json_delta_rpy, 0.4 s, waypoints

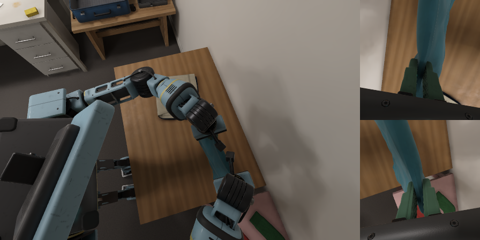R 639 -130 1115, 30 12 -95, 95 4 31, 11. L 614 38 1114, 32 -11 -94, -95 -5 -32, 10. Base. Camera 447 -104 1763, 7 34 -94, 98 -21 0

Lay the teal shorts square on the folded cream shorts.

{"right": {"position": {"x": -0.5, "y": 1.2, "z": -0.3}, "rotation": {"roll": -0.1, "pitch": -0.1, "yaw": 0.0}, "grip": 0.05}, "left": {"position": {"x": 0.5, "y": 0.6, "z": -0.2}, "grip": 0.05}, "base": {"forward": 0.1, "left": 44.2, "turn_left": -0.4}}
